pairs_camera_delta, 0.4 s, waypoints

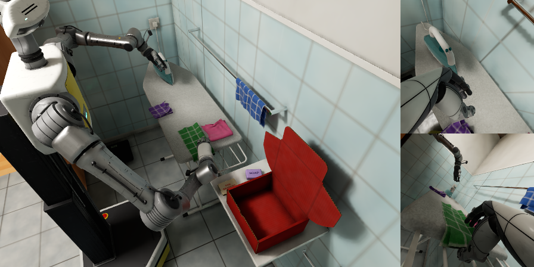R 9 91 1302, 2 14 99, -7 -99 14, 62, tips 12 12 134, 25 90 135, 7 90 135, -12 90 132. L -221 -402 1524, 63 78 4, -8 11 -99, 26, tips 15 -30 134, 25 -71 136, 7 -72 135, -11 -72 131. Base. Camera 999, -6 -71 -70

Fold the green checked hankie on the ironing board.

R: position x=+0 y=-6 z=-11 rotation rx=+0.1 ry=+0.0 rz=+0.0 grip=-5 thumb thumb_x=+0 thumb_y=+3 thumb_z=+0 index index_x=+0 index_y=-2 index_z=+0 middle middle_x=+0 middle_y=-2 middle_z=+0 ring ring_x=+0 ring_y=-3 ring_z=+0 | L: grip=+1 thumb thumb_x=+0 thumb_y=+0 thumb_z=+0 index index_x=+0 index_y=+0 index_z=+0 middle middle_x=+0 middle_y=+0 middle_z=+0 ring ring_x=+0 ring_y=+0 ring_z=+0 | base forward=+0 left=+0 turn_left=+0.0
